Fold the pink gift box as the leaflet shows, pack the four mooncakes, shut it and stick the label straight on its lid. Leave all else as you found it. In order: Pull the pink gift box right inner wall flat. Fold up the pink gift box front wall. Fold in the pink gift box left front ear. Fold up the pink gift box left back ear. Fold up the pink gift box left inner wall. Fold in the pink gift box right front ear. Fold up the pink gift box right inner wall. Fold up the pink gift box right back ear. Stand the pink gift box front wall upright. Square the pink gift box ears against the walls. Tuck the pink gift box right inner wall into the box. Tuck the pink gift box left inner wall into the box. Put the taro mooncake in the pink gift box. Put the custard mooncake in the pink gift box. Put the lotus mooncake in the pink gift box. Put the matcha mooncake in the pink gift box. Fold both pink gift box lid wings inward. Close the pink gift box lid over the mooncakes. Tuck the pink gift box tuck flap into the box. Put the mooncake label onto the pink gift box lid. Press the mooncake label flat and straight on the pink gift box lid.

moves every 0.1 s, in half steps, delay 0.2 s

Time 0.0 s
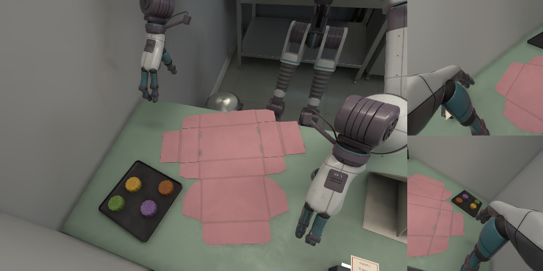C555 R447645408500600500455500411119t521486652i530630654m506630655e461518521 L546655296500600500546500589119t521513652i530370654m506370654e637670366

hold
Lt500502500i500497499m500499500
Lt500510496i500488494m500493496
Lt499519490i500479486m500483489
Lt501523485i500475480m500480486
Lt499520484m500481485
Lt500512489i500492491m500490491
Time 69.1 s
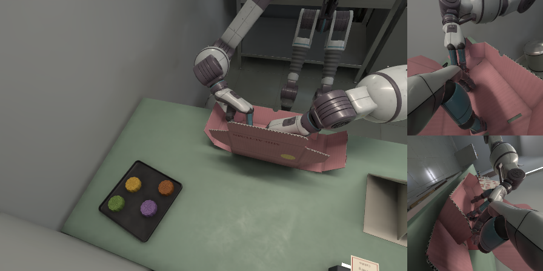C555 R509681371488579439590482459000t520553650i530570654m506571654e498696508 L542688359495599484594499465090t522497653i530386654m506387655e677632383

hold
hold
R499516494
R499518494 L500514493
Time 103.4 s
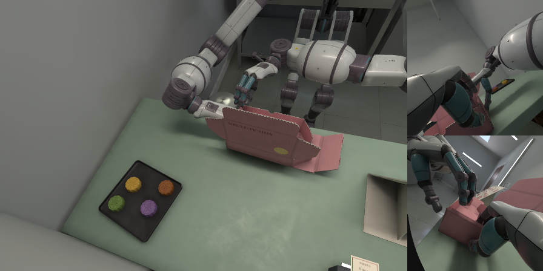C555 R505683377534593484584463460020t522538653i530578654m506580655e490680493 L515671402454564439539577551054t522481653i530408654m506406654e650644389

L501498502
hold
hold
hold
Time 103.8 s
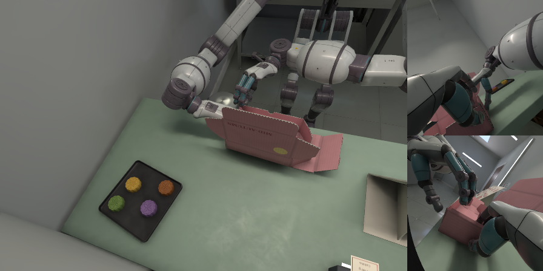C555 R505684377534593484584463460020t522538653i530578654m506580655e490680493 L515671403454564439540577551055t522480653i530404655m506404654e650644389

L503508493500502500500
L507514489500504500500
L510518485500506500500
L510518485
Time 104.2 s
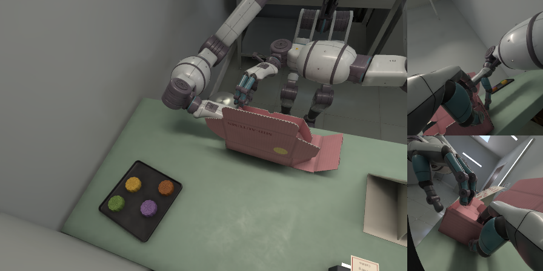C555 R505684377534593484584463460020t522538653i530578654m506580655e490680493 L515672402453564439540577550055t522480653i530404655m506404654e651644389

L504520491e515506498
L500522496e504504500
L500522500
L502522499
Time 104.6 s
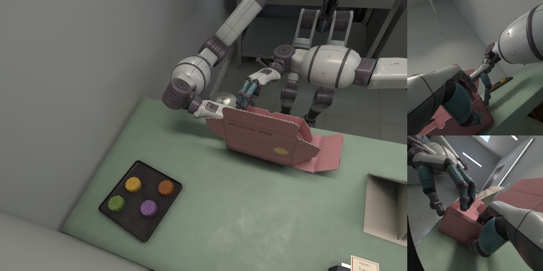C555 R505683377534593484584463460020t522538652i530578654m506580655e490680493 L517676399452564440541577549055t522480653i530404655m506404654e655645389

L503520498
L503520498i500502500
Li500505500
L501514497502500499500
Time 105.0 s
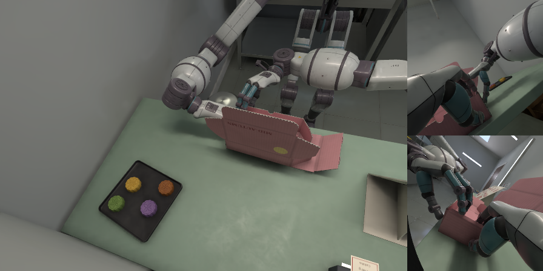C555 R505684377534593484584463460020t522538653i530578654m506580655e490680493 L517679400451564440541577549057t522480653i530400655m506404654e655647389

Li500510500
Li500511499
Rt500523492i499486495m501491497 L498510497502500496500i500513499
Rt500519494i499489496m501493497 Li500514499
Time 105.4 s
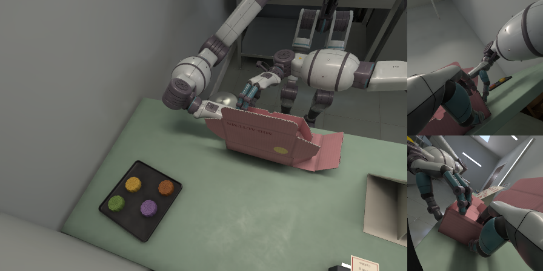C555 R505684377534593484584463460020t522538653i530578654m506579655e490680493 L517680400451563440540578549059t522480653i530397655m506404654e656648389

Rt499515495i500491497m500494498 Li500515499
Rt499513496i500492498 Li500516499
Rt499512497i500493498m500495498 Li500517499
Rt499511497 Li500517499
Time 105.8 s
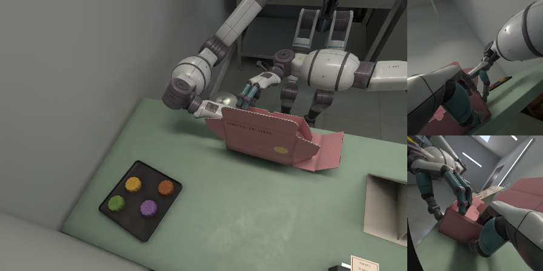C555 R505684377534593484584463460021t521538653i529578654m506580655e490680493 L517680400451563440540578549058t522480653i530399655m506404654e656648389

Rt500511497i500494498m501496498 Li500518498
Rt500510497 Li500518498
Li500519498
Ri500495499m500497499 Li500519498
Li500520498
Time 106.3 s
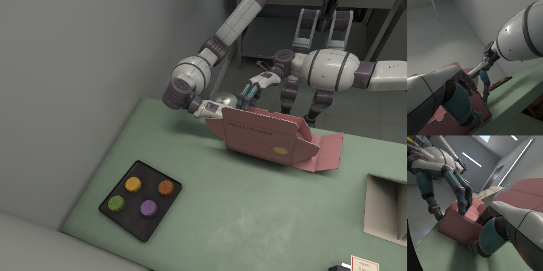C555 R505684377534593484584463460022t521537653i529578654m506580654e490680493 L517679399450563440540578549057t522480653i530400655m506404654e656648389

hold
Rt500509498 Li499521497
R499498498
R499496498 Li500521497
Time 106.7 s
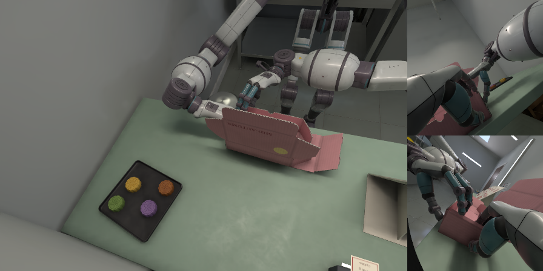C555 R505684377534593484584463460022t521537653i529579654m506580655e490680493 L517679399450563440540578549057t522480653i530401655m506404654e656648389

Rt500510498i500494498m500496499 Li500521497
Li501522497
hold
hold
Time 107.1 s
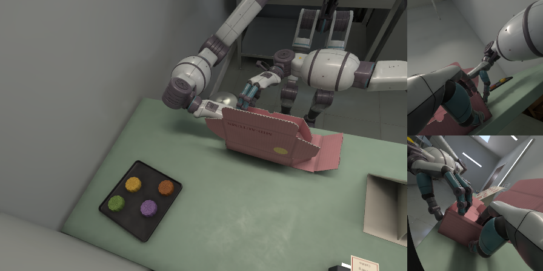C555 R505683377534593484584463460022t521536653i529578654m506579655e490680493 L517679399450563440540578549056t522480653i529402655m506404654e656648389

L498504501507500491500i500522496e498486497
L497494502512500488500
Rt501511497 L491490505517502485500
L489496509517502485500
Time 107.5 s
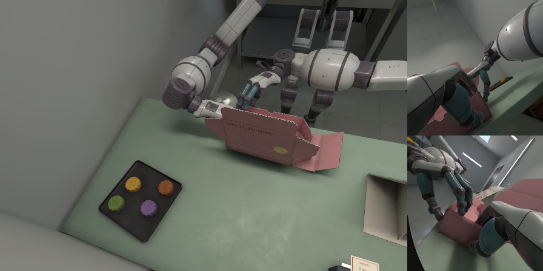C555 R505683377534593484584463460021t521537653i529577654m506579655e490680493 L517679399451564440540577550055t522480653i530404655m506404654e656647389

L491506508i500514497
L496520505505502492500i500511498e493498500
L501528502i500510498e498504501
L503530501502500496500i500511498e501506502
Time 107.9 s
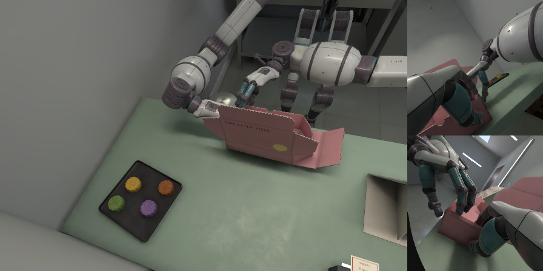C555 R505683377534593484584462460021t521537653i530577654m506579655e490680493 L516676400455572446545570556051t522480653i530412654m506404654e654644389

L502534496i500512498
L503536493i500513498
L505538492
Rt503510497i500496499 L504540491i499516498
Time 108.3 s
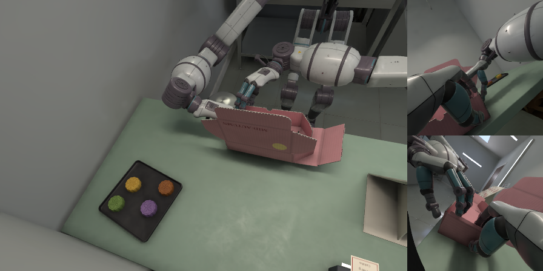C555 R505683377534593484584462460021t520537653i529577654m506579655e490680493 L516678401455571446545570555055t522480653i530404654m506404654e654645389

L501538490
Li499520498
Li499522498
hold
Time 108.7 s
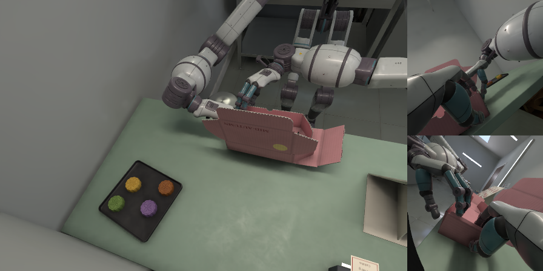C555 R505683377534593484584463460020t520538652i529577654m506579655e490680493 L517679401454570445544572554057t522480653i530399654m506404654e656646389

Li499524498
hold
L497530488i499526497
Rt504510498m500497499 L497518490
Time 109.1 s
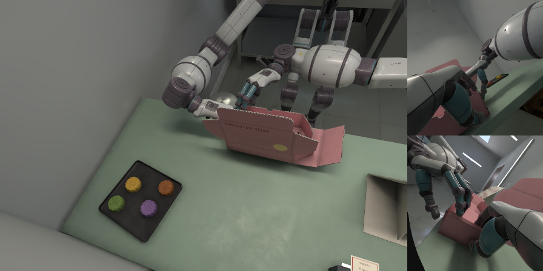C555 R505683377534593484584463460020t520538652i530577654m506579655e490680493 L517679401453569445544572554058t522480653i530399655m506404654e656647389

L497502490i499526496e494482494
L497492495i500525496e496478493
Rm500496499 L497486499e494476494
Ri500495499 L494490506i501517496e490486499
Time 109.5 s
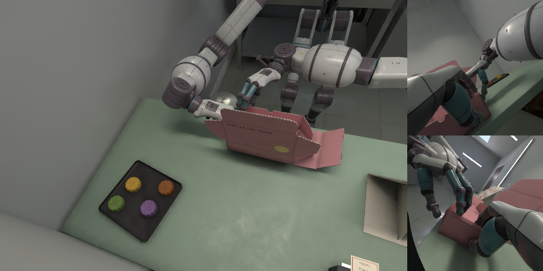C555 R505683377534593484584463460019t521539652i530577654m506579655e490680492 L517678400454570445544571555055t522480653i529406655m506404654e656645389

L491496508i500511497
L491502505i500504498
Li500499500
Li501496501
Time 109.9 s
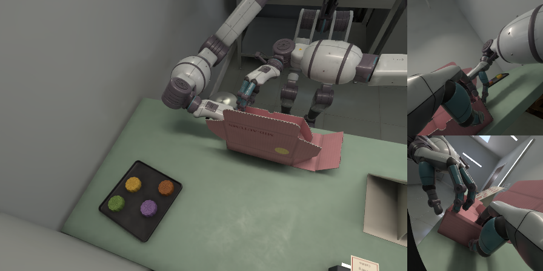C555 R505683377534593484584463460018t522539652i530577654m506578655e490680492 L517675401456572446546569556048t522480653i529419653m506404654e654642388

Li501493502
Rt502511497i499494498m500496498 Li501492501
Rt502516495i499491497m500494497 Li500491501
Ri500490497 Li500492501
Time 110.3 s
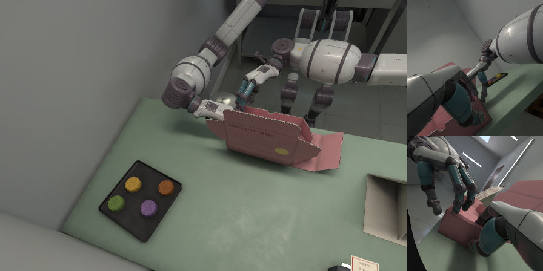C555 R505683377534593484584463460018t522539652i530577654m506578655e490680493 L516675401457573447546568556049t522480653i530416653m506404654e653642388

Rt502516495i500490497m500493498 Li500494501
Ri500489497
Rm500494498
hold
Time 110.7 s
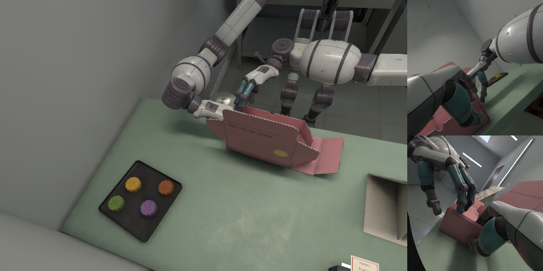C555 R505683377534593484584463460015t523541652i529576654m506577654e490680493 L516675401457573447547568556054t522480653i530406655m506404654e653642388

hold
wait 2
R501500502
hold
hold
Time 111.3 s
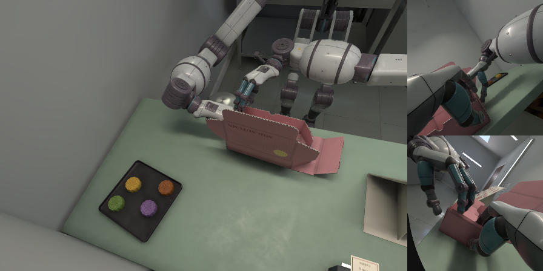C555 R505683377534593484584463460015t523541652i529576654m506576654e490680493 L516675401457573447547568556055t522480653i530405655m506404654e653642388

hold
L495500499
L491500496
L492508498
L497518499
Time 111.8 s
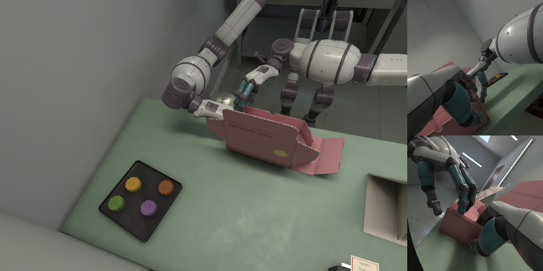C555 R505683377534593484584463460015t523541652i529576654m506576654e490680493 L515675401457573447547568556055t522480653i530405655m506404654e653642388

L502522499
Rt500515496 L505522497e504504500
L507526496e507506500
L508530493m500505501e510510501
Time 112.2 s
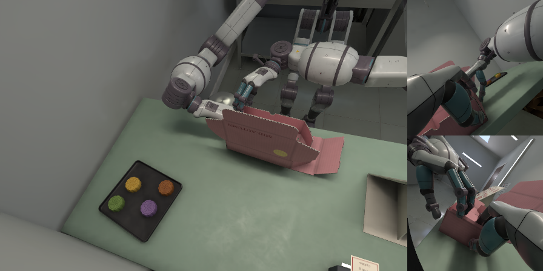C555 R505683377534593484584463460015t522541652i529575654m506576654e490680493 L514677401457573447546568556056t522480653i530405655m506403654e653644389

L508532490
L506536487m499510501
Rt502516495i500489497m500494498 L505534485m499514500
Lm498517499
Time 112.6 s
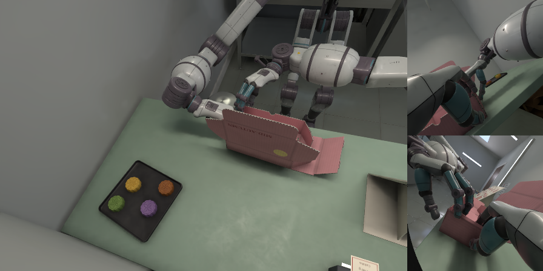C555 R505683377534593484584463460014t521541652i529575654m506576654e490680493 L516679402455571445546571554060t522480653i530405655m507394655e654645389

Lm498520499
Li499501500m498522498
Lm500514498
hold
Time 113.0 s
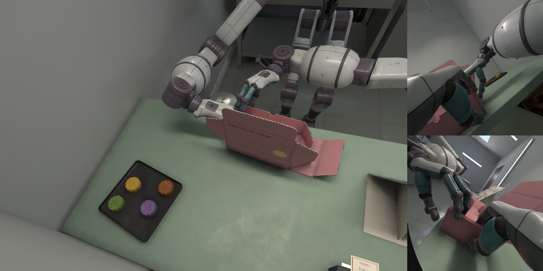C555 R505683377534593484584463460012t522542652i529574654m506574654e490680493 L517682401456571445546570554055t522480653i531403655m505407655e655646389

Li498502499m501501499
L500496500m501499500
L497484499i498502500m501498500
L497472499i498502500m502496500e497482495
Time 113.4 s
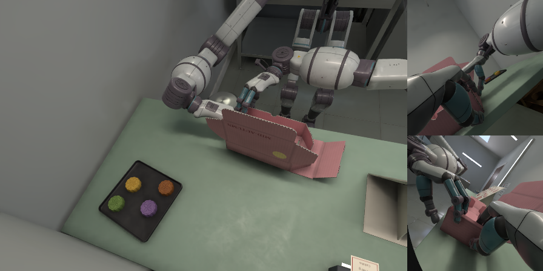C555 R505683377534593484584463460011t522543652i529574654m506574654e490680493 L517683400457573447547569556051t522480653i531403654m505412653e655647389

R500502500 L500468500m502494501e499478494
L503466501i498502500m502493501e503480493
L506466499m502493501e508482493
Rt499514496i500488496 L508472498m501494501
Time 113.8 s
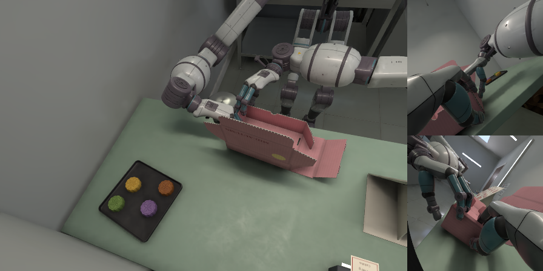C555 R505682377534593484583462460010t523544652i529574654m506574654e490680493 L516679400457573447547568556052t522480653i530405655m506410654e655644388

L506486499
Li501499500m499499500
Lm499501500
hold
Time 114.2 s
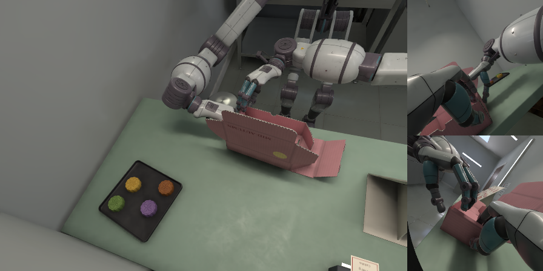C555 R505683377534593484584463460010t522544652i530574654m506574654e490680493 L518674399457573447547568556055t522480653i528406655m507403655e656641387

Rt500512496i500490496
Rt500511497i500491497m501496499
Rt500510497
Rt500509497i499492497m500497499
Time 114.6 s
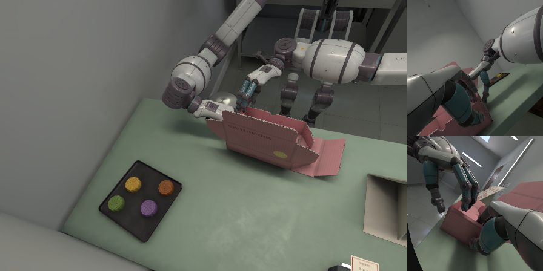C555 R505683377534593484584463460011t522543652i530574654m506574654e490680493 L517674399457573447547568556055t522480653i529405655m506404655e656641387

hold
Rt500508498
Ri500493498
L502502496
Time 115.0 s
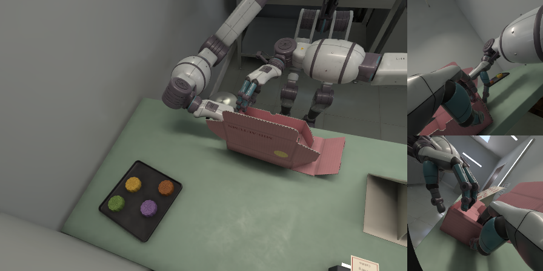C555 R505683377534593484584463460011t521543652i529574654m506575654e490680493 L518674399457573447547568556055t522480653i529405655m506404655e656641387

L509504492
L511510491
L509516495
L503522498e503508501
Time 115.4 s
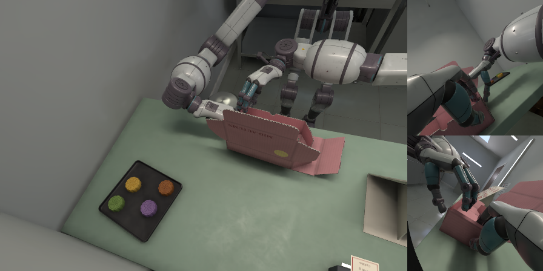C555 R505683377534593484584463460012t521543652i529574654m506575654e490680493 L519674398457573447547568556055t522480653i529405655m506404655e657641387

L499524498e501508502
L496524498e499510503
L498526497i501501500e500512504
L500530493i501503500e502512503
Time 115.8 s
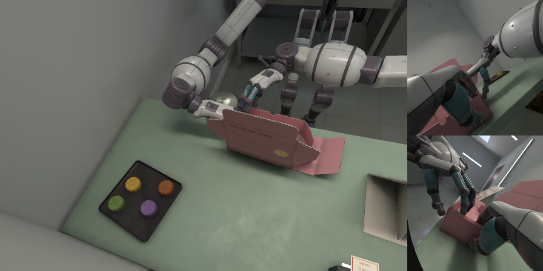C555 R505683377534593484584463460012t521542652i529574654m506575654e490680493 L519678398456573447546569556056t522480653i529403655m506404655e658643387

L498534489i501506500e501510502
L497534488i500509500
Li500512500
Li499516500
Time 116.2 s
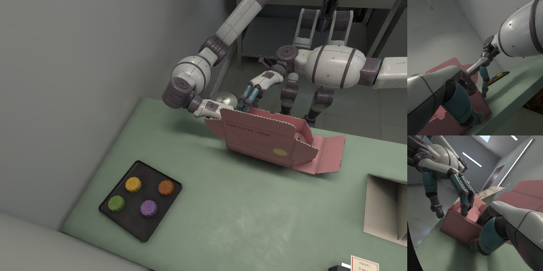C555 R505683377534593484584463460012t520542653i529573654m506574654e490680493 L519680398454571446545571554060t522480653i530395654m506404655e659645388

Li499518500
Li499520499
Li500521499
Rt503510497i500495498m500499500 Li500522498
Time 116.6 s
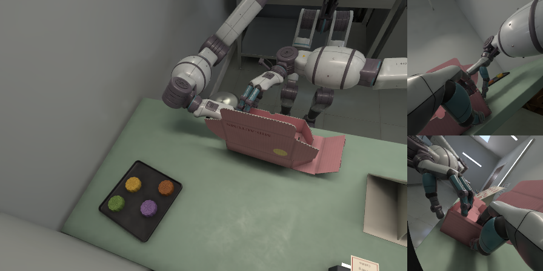C555 R505683377534593484584463460011t520542653i529573654m506574654e490680493 L519680398454570445544572554060t522480653i530395655m506404655e659646388

Rt502505499i500497499 Li500524498
Rt500501500i500499500m500499500 Li500525498
Rt500499500i500501500m500500499 Li500526497
Rm500501500 Li499527497
Rt501500500i500501500m500502500 Li499528496
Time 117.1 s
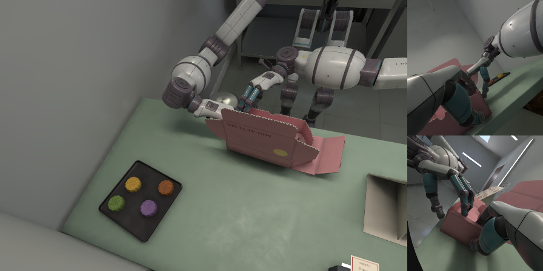C555 R505683377534593484584463460013t520541653i529573654m506574655e490680493 L519680398454570445544572554059t522480653i530397655m506404655e659646388

Rt501500500i500501500 Li499529496
Rt501497500i500503500m500504500 Li500530496
Rm500503499 Li500531495
Ri500502499 Li500531495
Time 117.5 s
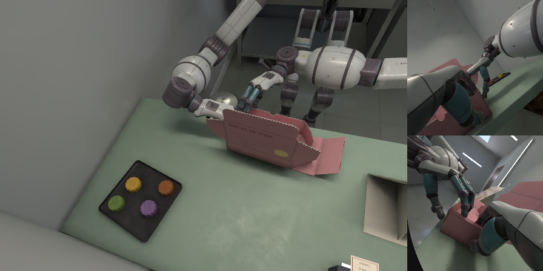C555 R505683377534593484584463460017t519539653i529576655m506576655e490680493 L519680398454569445544572554058t522480653i529398655m506404655e659646388

Rt500500499 Li500532494
Rm500499500 Li500532494
Rt500501500 Li500533493
Ri500499500 Li500534493
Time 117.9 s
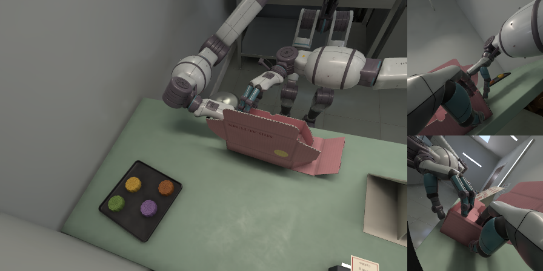C555 R505683377534593484584462460022t520537653i529579654m506580654e490680493 L519679397454569445544572554057t522480653i529400655m506404655e659645388

Li500534493
Ri500498500 Li500535493
Rm500499500 Li500535492
Li500536492
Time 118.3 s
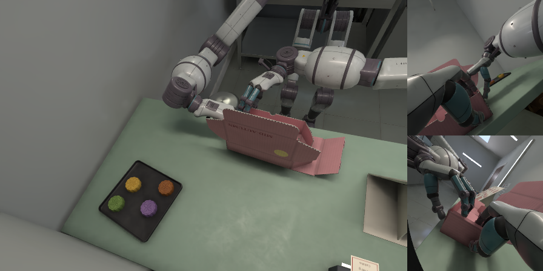C555 R505683377534593484584462460021t520538653i529579654m506579654e490680493 L519679397454569445543572554057t522480653i530400655m506404655e659645388

Ri499498500
Li499536491
Li499537491
Ri500499500
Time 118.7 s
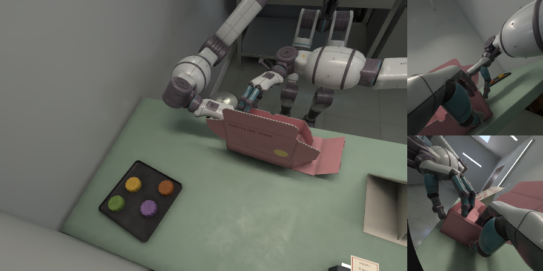C555 R505683377534593484584462460020t520538653i529578654m506579654e490680493 L519679397454569445543572554057t522480653i530401655m506404655e659645388

R494506494 Li500537490
R494508494
R494508494i501499500 Li500537490
hold
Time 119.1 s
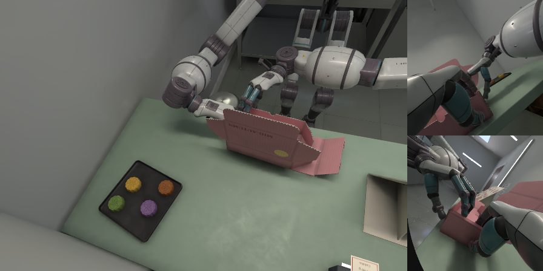C555 R505683377534593484584462460020t520538653i528578654m506579654e490680493 L519679397454569445543572554056t522480653i530402655m506404655e659645388

hold
Li499537490
Rt501502500i501500500m500498500
R495504499t501504500m500496500
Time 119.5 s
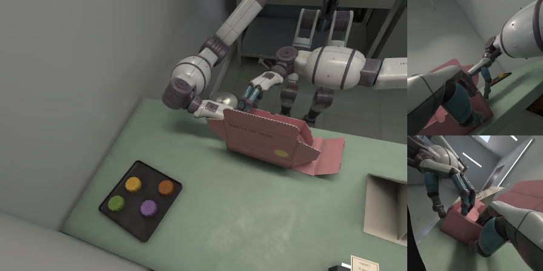C555 R505683377534593484584462460020t520538653i529578655m506579654e490680492 L519679397454569445543572554056t522480653i530402655m506404655e659645388

Rm500499500
Rt501503501m500501500
R496504498t500503501
Rt500501500
